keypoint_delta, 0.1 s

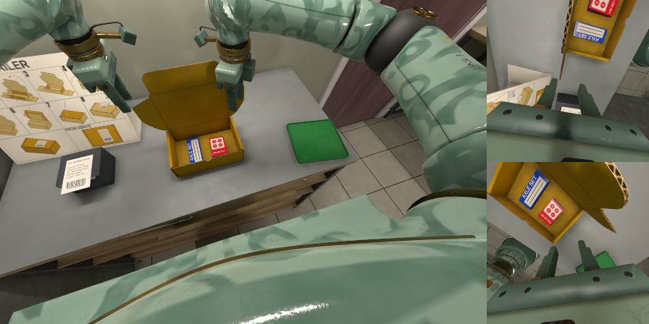R -21 335 371, -1 100 0, 30 1 95, 40. L -308 317 349, 0 100 -1, 28 -1 -96, 40. Base. Camera 547, 0 88 47, 100 0 0

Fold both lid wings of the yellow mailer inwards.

R505484518512500498494500502 L506499507501499499500499499 B500500500
